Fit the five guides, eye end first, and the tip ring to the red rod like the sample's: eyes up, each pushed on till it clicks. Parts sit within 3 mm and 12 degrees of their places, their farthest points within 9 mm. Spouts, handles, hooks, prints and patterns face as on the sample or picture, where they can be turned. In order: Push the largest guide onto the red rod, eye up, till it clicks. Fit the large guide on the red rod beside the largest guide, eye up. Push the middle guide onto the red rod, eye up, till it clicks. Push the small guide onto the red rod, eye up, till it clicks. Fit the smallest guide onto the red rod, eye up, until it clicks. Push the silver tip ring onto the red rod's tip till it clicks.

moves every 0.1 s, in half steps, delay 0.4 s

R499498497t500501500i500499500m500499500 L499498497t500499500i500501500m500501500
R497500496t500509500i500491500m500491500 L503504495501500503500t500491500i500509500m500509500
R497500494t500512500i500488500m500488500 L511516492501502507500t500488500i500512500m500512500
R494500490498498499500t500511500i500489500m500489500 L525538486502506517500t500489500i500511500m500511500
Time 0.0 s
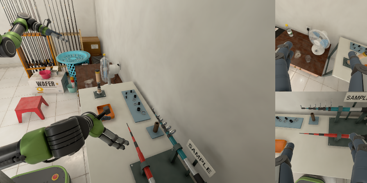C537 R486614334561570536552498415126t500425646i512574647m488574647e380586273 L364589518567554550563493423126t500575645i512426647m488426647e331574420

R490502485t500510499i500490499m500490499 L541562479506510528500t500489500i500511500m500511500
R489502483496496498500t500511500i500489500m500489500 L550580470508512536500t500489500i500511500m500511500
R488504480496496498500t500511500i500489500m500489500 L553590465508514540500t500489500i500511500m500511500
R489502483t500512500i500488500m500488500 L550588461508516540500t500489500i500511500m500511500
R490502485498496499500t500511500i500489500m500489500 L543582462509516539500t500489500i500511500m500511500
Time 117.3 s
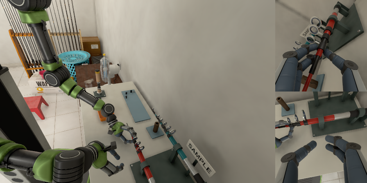C537 R491641316561578516528498404020t500481645i512518646m488517647e378606309 L508665359581493441482591464008t500514646i512483647m488495643e395607415

Lt500502500i500501499m500493502
hold
L496498500
L492496502
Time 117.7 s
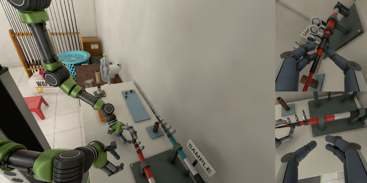C537 R491641316561578516528498404020t500481645i512518646m488517647e378606309 L508665359581493441482591464021t500520645i512479647m488486645e395607415

L482494504
L468490508m500499500
L456486515502500501500
L449482523503498504500
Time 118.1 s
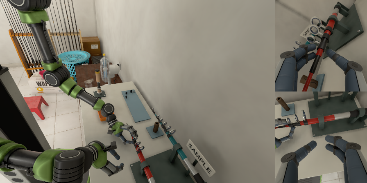C537 R491641316561578516528498404020t500481645i512518646m488517647e378606309 L508665359581493441482591464024t500521645i512480646m488481646e395607415

L450480539509494509500
L455478560515492515500
L461476579520488522500
L466476595526486527500
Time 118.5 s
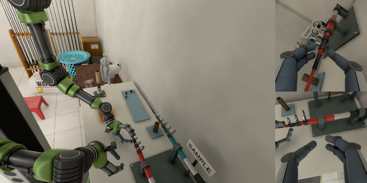C537 R491641316561578516528498404020t500481645i512518646m488517647e378606309 L503664360581494441481591464024t500521645i512480646m488480646e391607417

L470476604529482531500
L470478611531482532500
L474478613532482533500
L476480614532482533500
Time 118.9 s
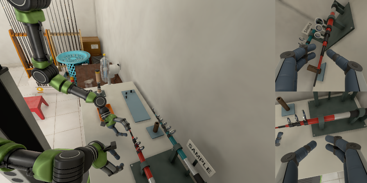C537 R491641316561578516528498404020t500481645i512518646m488517647e378606309 L496661370583506445474592471024t500521645i512480646m488480646e378606419

L480482614532482533500
L482488615532482533500
L487490615532482533500
L490492617532482533500
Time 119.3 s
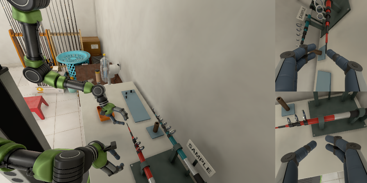C537 R491641316561578516528498404020t500481645i512518646m488517647e379606309 L492658387585529455460590483024t500521645i512480646m488480646e369604417

L495494620531482532500
L500498620531482532500
L503502622532482533500
L508506622532482533500
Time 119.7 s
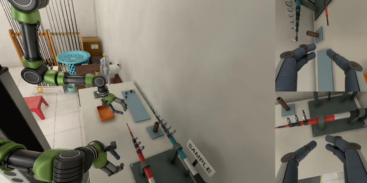C537 R491641316561578516528498404020t500481645i512518646m488517647e379606309 L489656406581551471446584494024t500521645i512480646m488480646e368604414

L511510624532482533500
L515514626532482533500
L519516626531484535500
L521518627531484535500
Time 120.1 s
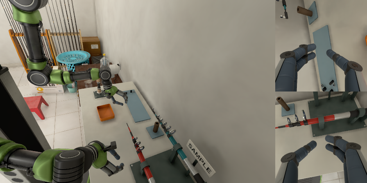C537 R491641316561578516528498404020t500481645i512518646m488517647e379606309 L489657426573568488432573502024t500521645i512480646m488480646e375606413

L525522629531484535500
L528524630532482533500
L530526631532482533500
L532526632532482533500
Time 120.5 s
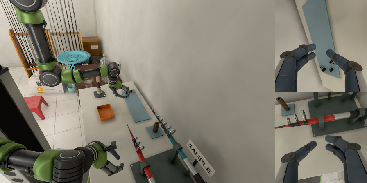C537 R491641316561578516528498404020t500481645i512518646m488517647e379606309 L491659446559580508419559506024t500521645i512480646m488480646e388607415

L529530624531484532500
L526532609526486527500
L519534583520490522500
L511530551513494514500
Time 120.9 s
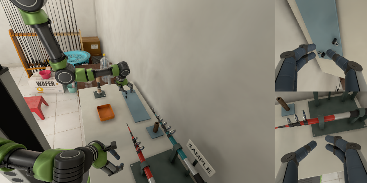C537 R491641316561578516528498404020t500481645i512518646m488517647e378606309 L495664468542587527409542507024t500521645i512480646m488480646e404606421

L505522525508496506500
hold
hold
hold
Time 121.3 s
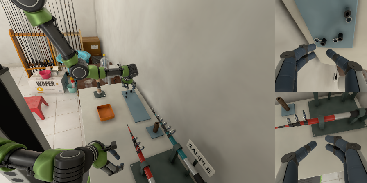C537 R491641316561578516528498404020t500481645i512518646m488517647e378606309 L499669485527587542404527505024t500521645i512480646m488480646e421601428

hold
hold
hold
L501502498
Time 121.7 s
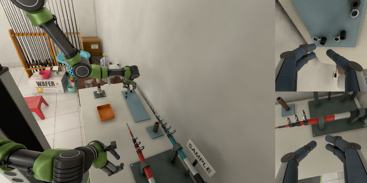C537 R491641316561578516528498404020t500481645i512518646m488517647e378606309 L500671487525586544403525504024t500521645i512480646m488480646e425600430

L501506498500502500500
L503514499
L503522499498504499500
L503524499
L498526499t500496500i500504500m500503500
L498520499500500500500m500504500
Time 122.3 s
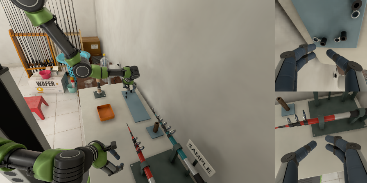C537 R491641316561578516528498404020t500481645i512518646m488517647e378606309 L500672487525586544403525504024t500521645i512480646m488480646e425600430

L498514499t500496500i500505500
L498506499t500496500i500505500m500504500
Lt500496500i500505500m500504500
Lt500496500i500505500m500504500
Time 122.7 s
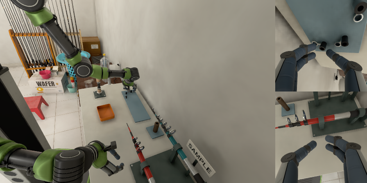C537 R491641316561578516528498404020t500481645i512518646m488517647e378606309 L501676487526587543404526506021t500519645i512481646m488481646e427599431

Lt500496500i500504500m500504500
Lt500499500i500501500m500501500
Lt500495498i500504498m500502499
Lt500492496i500507497m500505498
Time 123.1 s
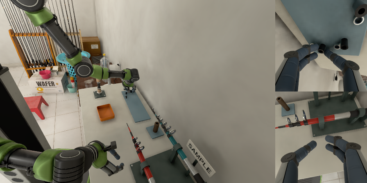C537 R491641316561578516528498404020t500481645i512518646m488517647e378606309 L501678487525587543403525505012t500515645i512487647m488486646e427599431

Lt500490495i500508496m500506497
Lt500491496i500510496
Lm500503499
Lt500493498
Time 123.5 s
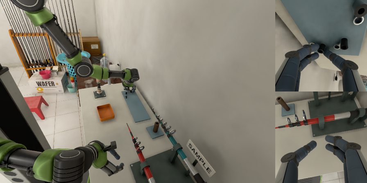C537 R491641316561578516528498404020t500481645i512518646m488517647e378606309 L501678487525587543403525505008t500513645i512487647m488489646e427599431

hold
Li500511496
hold
L498494499
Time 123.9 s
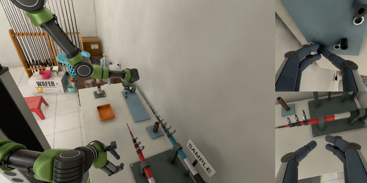C537 R491641316561578516528498404020t500481645i512518646m488517647e378606309 L501678487525587543403525505003t500511644i512487646m488494643e427599431

L498488499
L499482497500504500500
L498476495498512499500
L498476490497522501500
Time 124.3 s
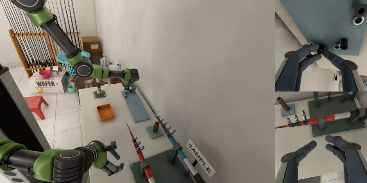C537 R491641316561578516528498404020t500481645i512518646m488517647e378606309 L501678487525587543403525505003t500511644i512487646m488494644e427599431

L498480487496534500500
L499486484496542500500
L499492481493546501500
L501494480493548501500
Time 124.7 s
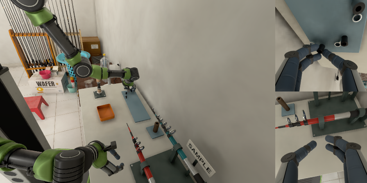C537 R491641316561578516528498404020t500481645i512518646m488517647e378606309 L501675487527587542404526509003t500511644i512487647m488494644e426599431

L499494481493548501500
L500494482494550499500
L499494481494550499500
L501494480494550499500
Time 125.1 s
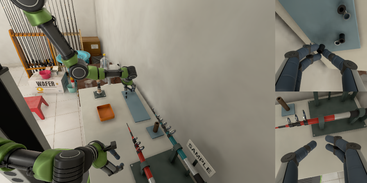C537 R491641316561578516528498404020t500481645i512518646m488517647e378606309 L501673484535588532408526529003t500511644i512487647m488494644e421602429

L501496480494548499500
L502496483494542499500
L499496488496532500500
L498496492497522501500
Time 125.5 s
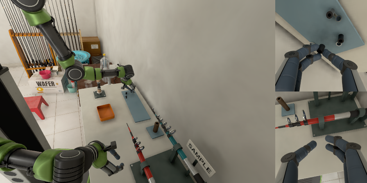C537 R491641316561578516528498404020t500481645i512518646m488517647e378606309 L502673481541589518419527552003t500511644i512487647m488494644e415603427

hold
hold
hold
hold
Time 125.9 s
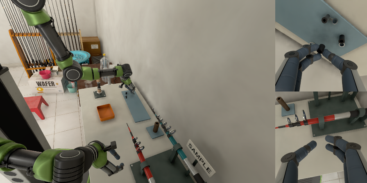C537 R491641316561578516528498404020t500481645i512518646m488517647e378606309 L502672478544590506432529567003t500511644i512487647m488494644e412604426

L498504499499500497500
L496510498499498497500
L495520497500498496500
L495526497500496496500t500494498i500512495
L495528497
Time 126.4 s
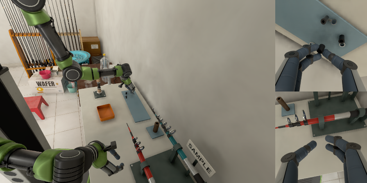C537 R491641316561578516528498404020t500481645i512518646m488517647e378606309 L502672477544590504434529570003t500511644i512487647m488494644e412604426

L496524498502498496500
L496516498
L498510499501500498500
hold
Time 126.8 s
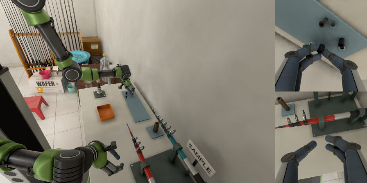C537 R491641316561578516528498404020t500481645i512518646m488517647e378606309 L502675477546589504434531569003t500511645i512487646m488494644e411604426

hold
hold
Lt500495498i500509497
Lt500498499i500503499
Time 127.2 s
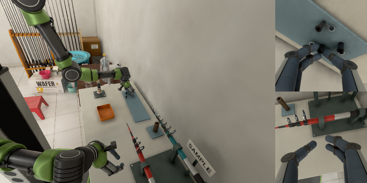C537 R491641316561578516528498404020t500481645i512518646m488517647e378606309 L501678477547588505434531569003t500511645i512487646m488494644e411605426

Lt500501500i500499500m500499500
Lt500502500i500498500m500498500
Lt500504500i500497499m500496500
Lt500505500i500497499m500495500
Lt500509501i500494500m500491502
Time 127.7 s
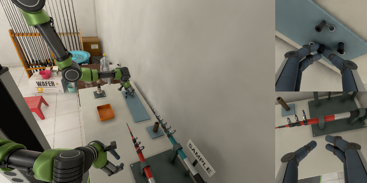C537 R491641316561578516528498404020t500481645i512518646m488517647e378606309 L501678477547588505434531569003t500511645i512487647m488494644e411605426

Lt500510501i500496500m500491502
Lt500511502m500492503
Lt500511502m500495502
Lt500510502m500497501
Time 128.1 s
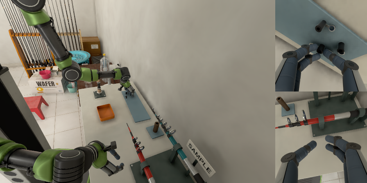C537 R491641316561578516528498404020t500481645i512518646m488517647e378606309 L502678477547588505434531569009t500513644i512484646m488491644e411605426

Lt500510502m500498500
hold
Lt500509503
Lt500509503
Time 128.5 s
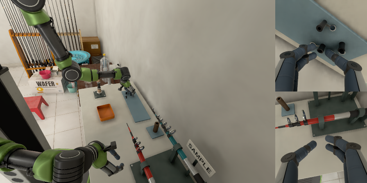C537 R491641316561578516528498404020t500481645i512518646m488517647e378606309 L502678477547588505434531569020t500518644i512480646m488482646e411604426

L495504502
L495504502t500510503
L495500502
L495496502
L495486502
L495476502499498502500
L497470501500492504500t500505501
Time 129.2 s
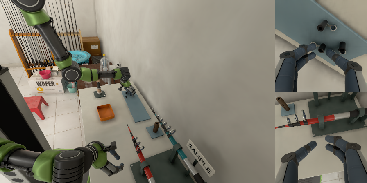C537 R491641316561578516528498404020t500481645i512518646m488517647e378606309 L502677477547588505434531569023t500520645i512480646m488480646e411605426

L501470498501484507500t500497499
L504478497501474512500t500493498
L504484497501466514500t500492498
L505490498502462517500
